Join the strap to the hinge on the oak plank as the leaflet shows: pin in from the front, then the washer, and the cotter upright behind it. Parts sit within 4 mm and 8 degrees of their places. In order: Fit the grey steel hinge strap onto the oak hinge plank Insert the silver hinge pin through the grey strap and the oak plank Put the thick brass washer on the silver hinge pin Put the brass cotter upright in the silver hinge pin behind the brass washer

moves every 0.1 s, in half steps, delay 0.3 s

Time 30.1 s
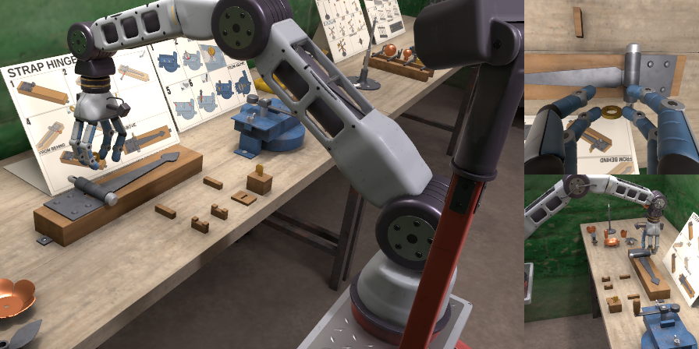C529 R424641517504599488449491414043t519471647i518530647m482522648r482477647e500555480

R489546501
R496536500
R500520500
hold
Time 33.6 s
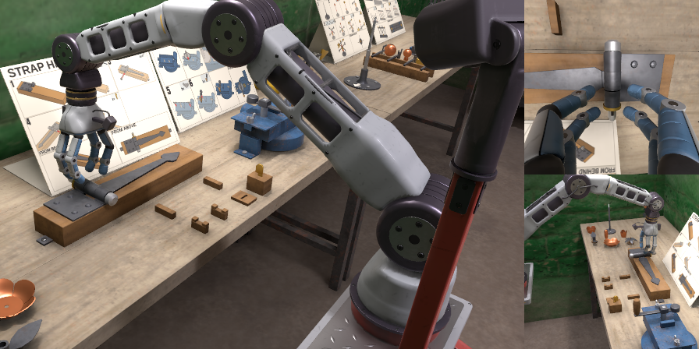C529 R422644510504599488449491414044t519470647i518530647m482525647r482474647e499553477

R608500543504502498500
R607500541505502497500
R608500543506500499500
R610498542506500499500
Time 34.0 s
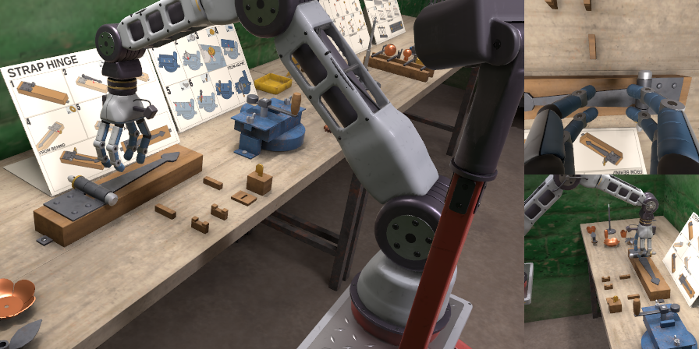C529 R442641518504599488448491415043t519471647i518529647m482529647r482471647e512541479

R607498541506500499500
R607500541505502497500
R607498541505502497500
R608498543
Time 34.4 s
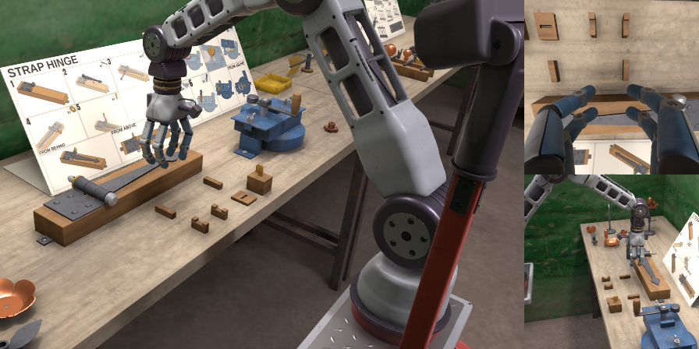C529 R465641526504600492448495415043t519471647i518529647m482529647r482471647e525532480

R608498543504500500500
R608500543504500498500
R605500542
R600504540
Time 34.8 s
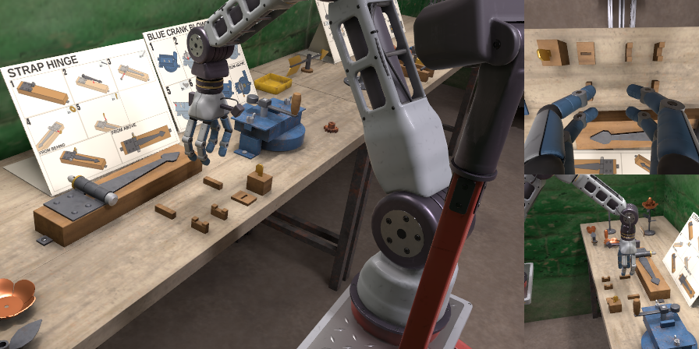C529 R486640535504600495447498415043t519471647i518529647m482529647r482471647e537526481

R591508535502500499500
R570520527
R546528518
R524522509
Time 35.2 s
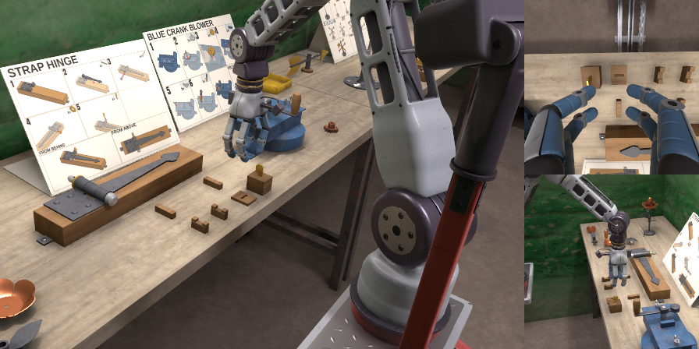C529 R508641543504600497447499415043t519471647i518529647m482529647r482471647e547523483

hold
hold
hold
hold
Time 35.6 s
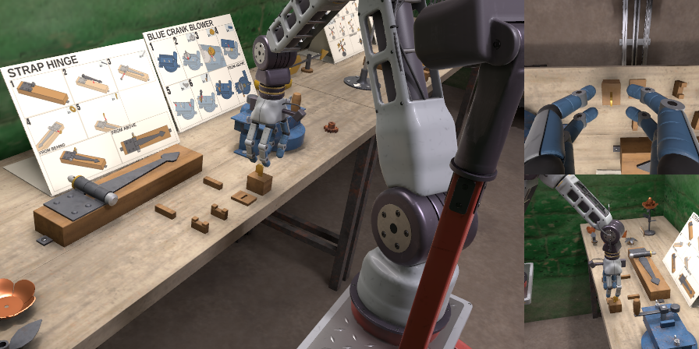C529 R519645548504600497447500415043t519471647i518529647m482529647r482471647e551523486

R499518498t500502500i500498500m500498500r500502500
R500536496t500505500i500495500m500495500r500506500
R500546496500502500500t500508500i500492500m500492500r500509500
R501538497t500510500i500490500m500490500r500510500
R500524500r500504500
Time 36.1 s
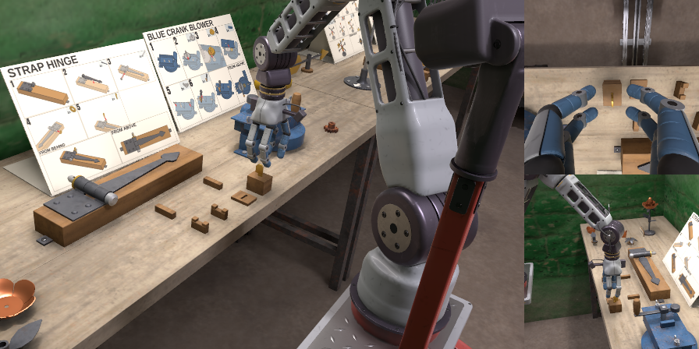C529 R519646548505600497447500415042t519471647i518529647m482529647r482471647e550524486

Rt500505499i500493498m500493498r500508498
Rt500501500i500499500m500499500r500502500
Rt500503500i500497500m500497500r500504500
Rt500504499i500495499m500494499r500505499
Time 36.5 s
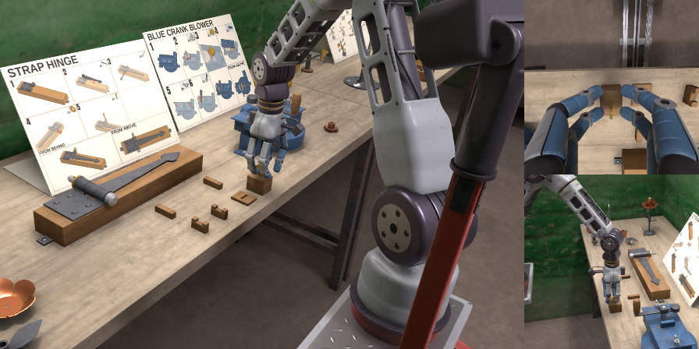C529 R519654547505600497446500416022t519482647i518519647m482519647r482481647e548526490

Rt500511496i500484494m500484494r500515494
Rt500490500i500506500m500495500r500505500
Rt500489502i500508502m500496501r500504501
Rt500488502i500509502m500496500r500504500
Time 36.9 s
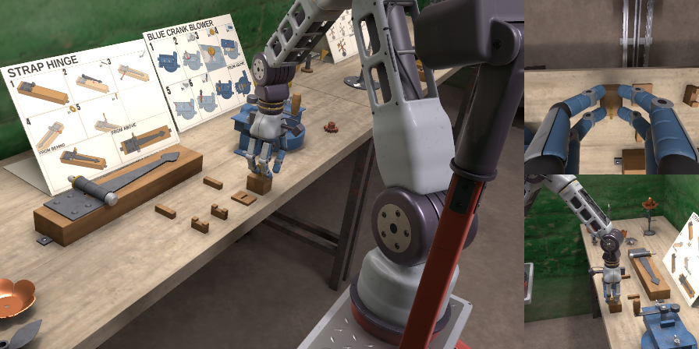C529 R519654547505600497446500416014t519485646i518515646m482515646r482485646e548526490

Ri500508502m500496501r500504501
Ri500507501m500496500r500504500
Rm500495500r500505500
Rm500493498r500508498
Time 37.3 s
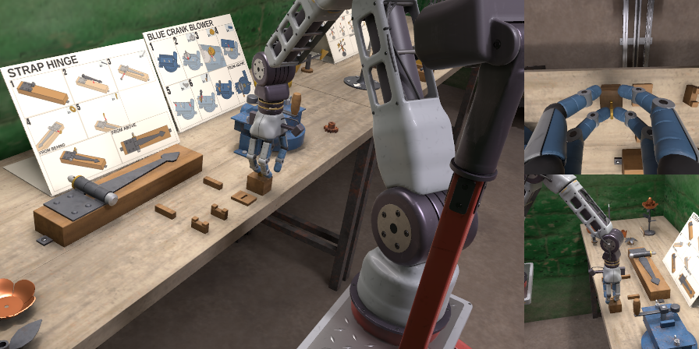C529 R519654547505600497446500416024t519478646i518517646m482508646r482491646e548526490

Rm500492496r500509496
Rm500493497r500508497
hold
hold
R500492500
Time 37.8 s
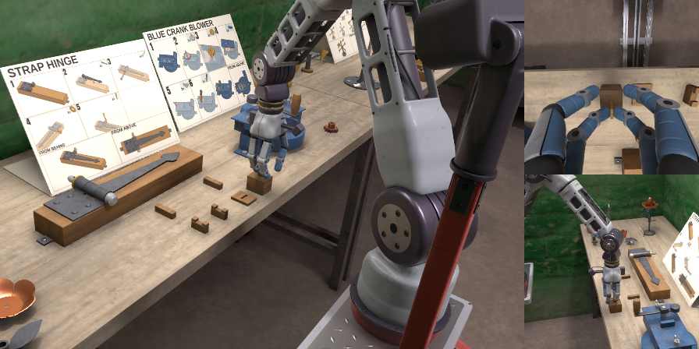C529 R519654547504600497446500416032t519476646i518524647m482508647r482492647e548526490

R500478500
R500458500
R498440501
R493420499
R480410496
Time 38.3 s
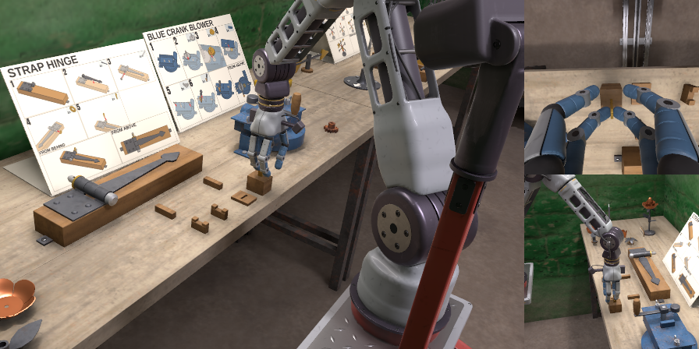C529 R519651547505600497446500416032t519476646i518524647m482508647r482492647e549525489

R453418484
R424442474
R403468466
R396488462
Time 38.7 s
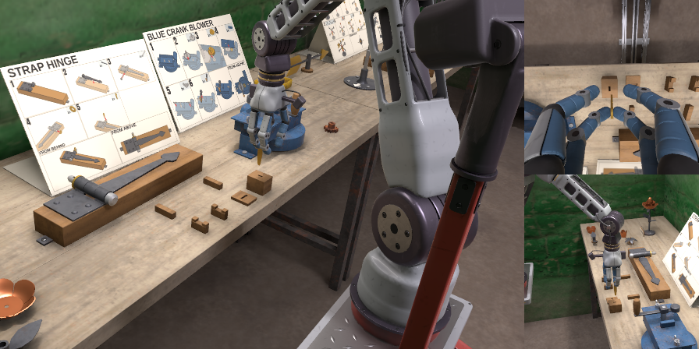C529 R516635546504600498446500416032t519476646i518524647m482508647r482492647e552520482

R394500461
R394500461
R392500462
R392500462
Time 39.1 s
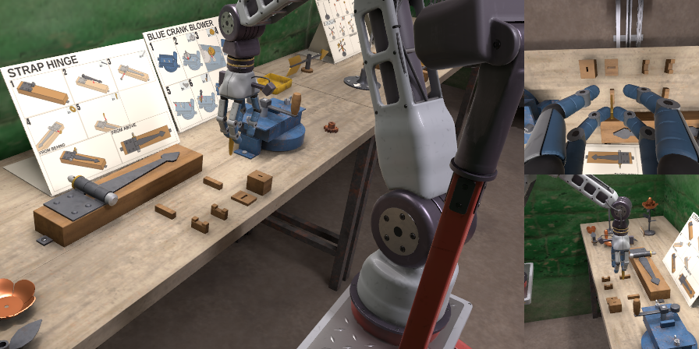C529 R497629539505600497446500416032t519476646i518524647m482508647r482492647e546520477

R394502461
R394500461
R394500461
R393500464
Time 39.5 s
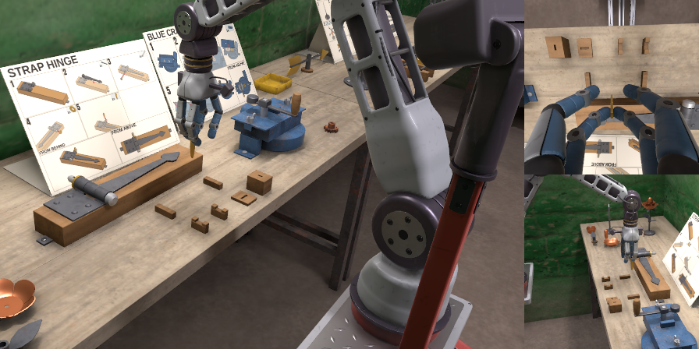C529 R475629531505600497446500416032t519476646i518524647m482508647r482492647e535524477

R395500463
R394502461501500502500
R394502461
R395500463
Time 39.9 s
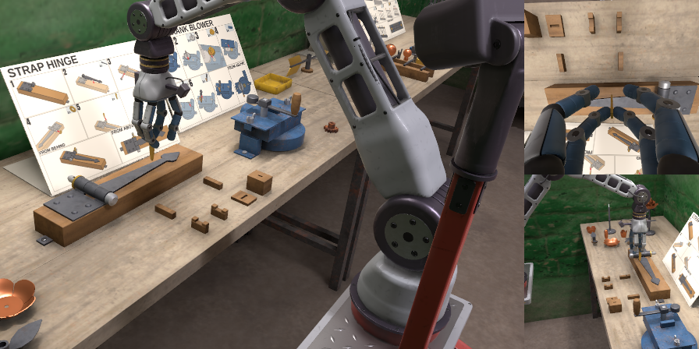C529 R453628524505600497446500416032t519476646i518524647m482508647r482492647e523531476

R402500464
R412502466
R428510474
R444518480
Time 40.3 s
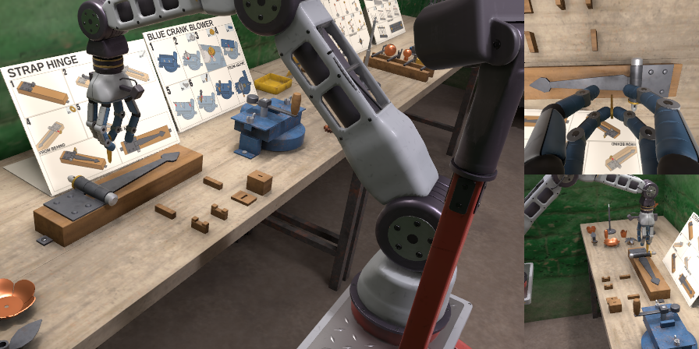C529 R432628516505600498446501416032t519476646i518524647m482508647r482492647e510540474

R465526487
R482528495
R496518500
hold
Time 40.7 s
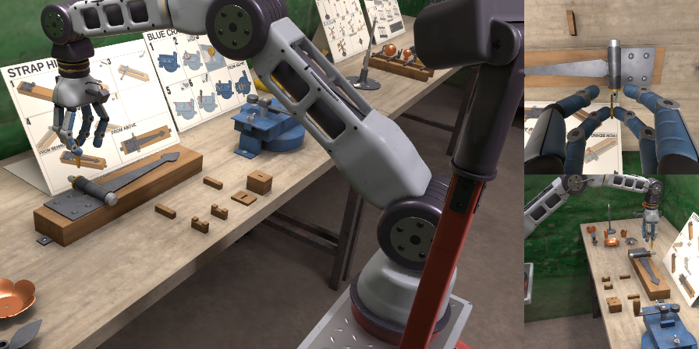C529 R418631511505600498446500416032t519476646i518524647m482508647r482492647e500551473

R500500500
hold
hold
R503502501
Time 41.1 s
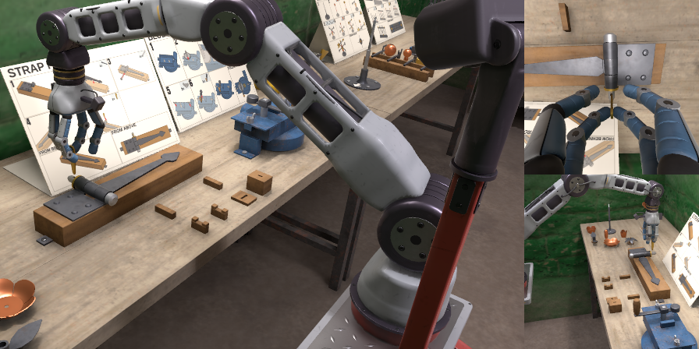C529 R417634510504600498446500416032t519476646i518524647m482508647r482492647e498553473

R503508501
R503510501
R503512501
R503510501
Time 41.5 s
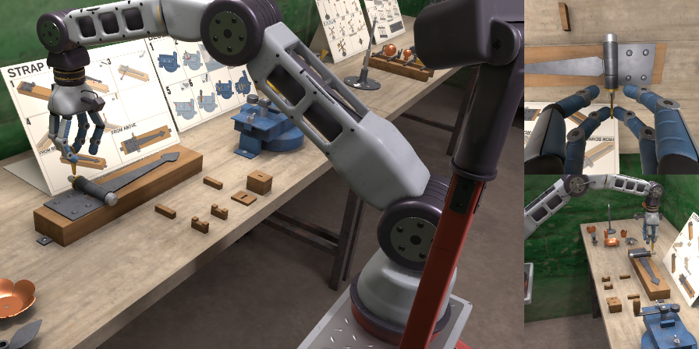C529 R417634511504600498446500416032t519476646i518524647m482508647r482492647e498553474

R500510500
R500512500
R500512500
R500512500
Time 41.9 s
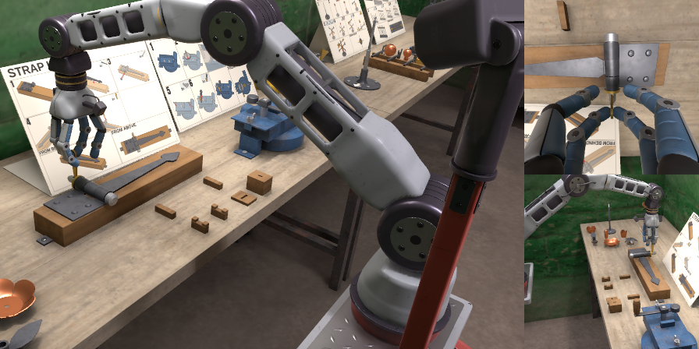C529 R417637511504600498446500416032t519476646i518524647m482508647r482492647e498554474

R500512500
R500512500
R500510500
R500512500
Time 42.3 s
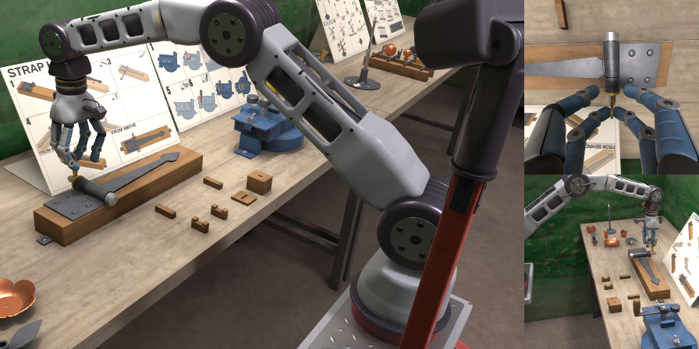C529 R417639511504600498446500416032t519476646i518524647m482508647r482492647e497554474

R500512500
R500512500
R500510500
R500512500
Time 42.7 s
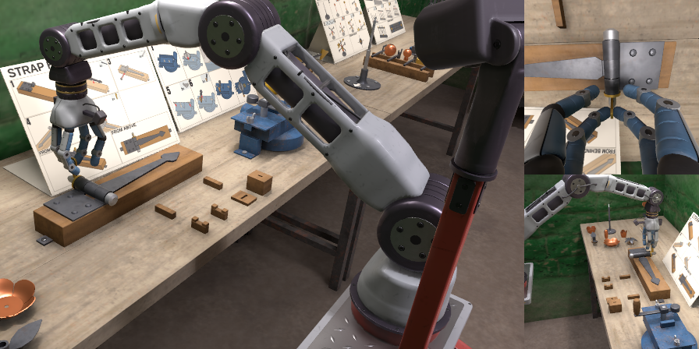C529 R417642511504600498446500416032t519476646i518524647m482508647r482492647e497555474

R500512500
R500512500
R502510499
R502510499
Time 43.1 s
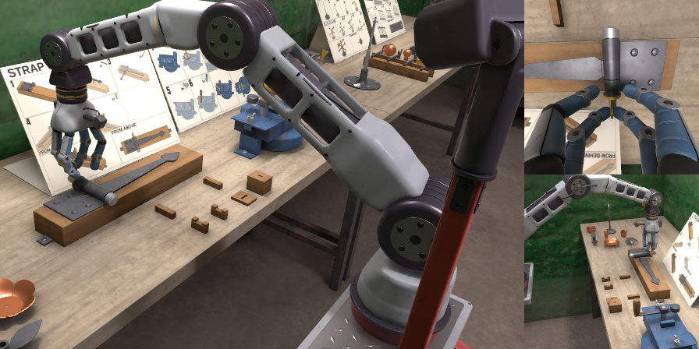C529 R417644511504600498446500416032t519476646i518524647m482508647r482492647e497556474

R499510498
R497512499
R500512500
R500500500
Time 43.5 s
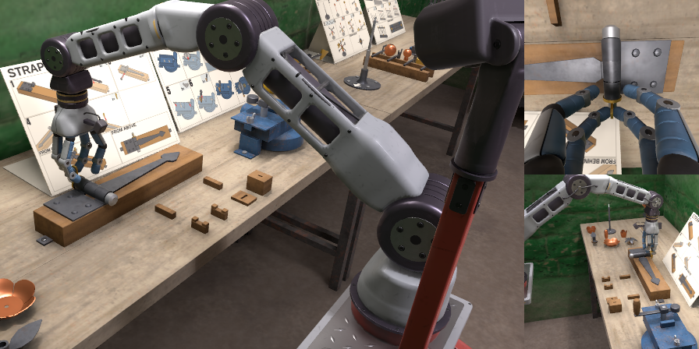C529 R417646511504600498446500416032t519476646i518524647m482508647r482492647e496556474

hold
hold
hold
hold
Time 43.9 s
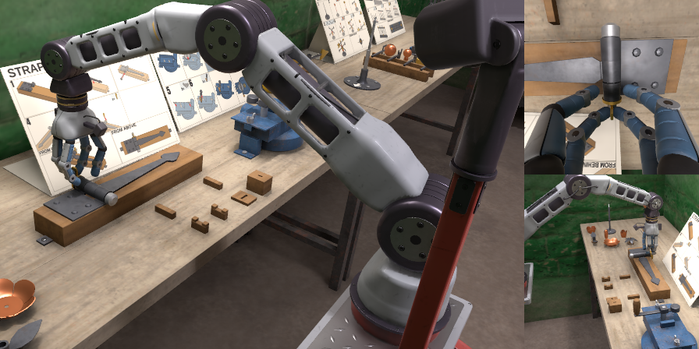C529 R417647510504600498446500416032t519476646i518524647m482508647r482492647e496557475

hold
Rm500498498r500501498
Rm500499499r500501499
R502500499m500499500r500501500
Rt500499500i500501500m500500501r500500501
Rm500501500
Rt500498500i500502500r500499500
Rt500497500i500503500m500502499r500498499
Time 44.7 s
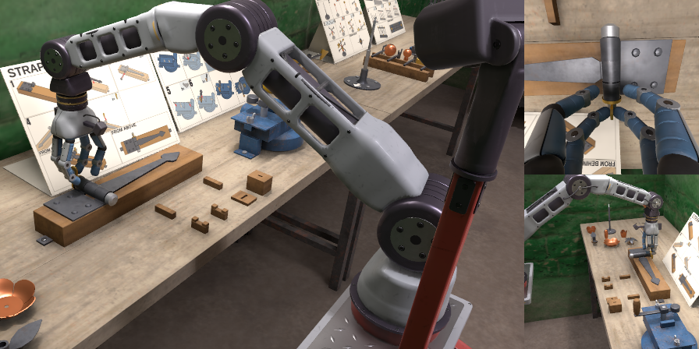C529 R417647510504600498446500416032t519476646i518524647m482509647r482491648e496557474

Rt500497500i500503500m500503500r500497499
Rt500499500i500501500m500504500r500496500
Rt500501500i500499500m500506500r500494500
Rt500502500i500498500m500508500r500492500
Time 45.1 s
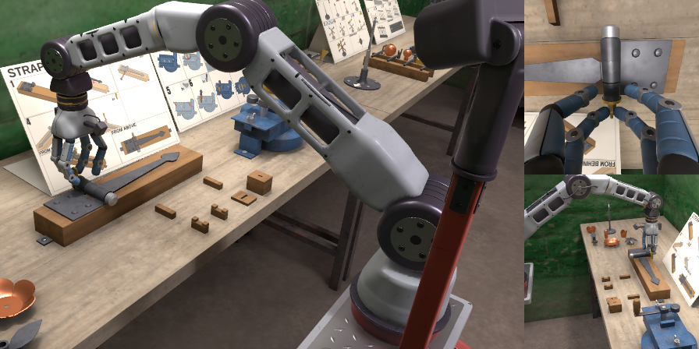C529 R417647510504600498446500416038t519473646i518527647m482510647r482489647e496556474

R500484500t500502500i500497500m500509500r500491499
R500462500t500503500i500497500m500507500
R504436498t500503500i500497500
R509422496
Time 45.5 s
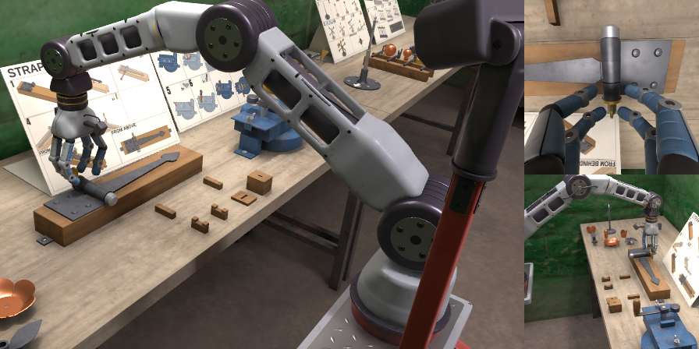C529 R417647510504600498446500416036t519474646i518526647m482518647r482482647e496556474

R521416488
R531420481
R537432476
R534444478
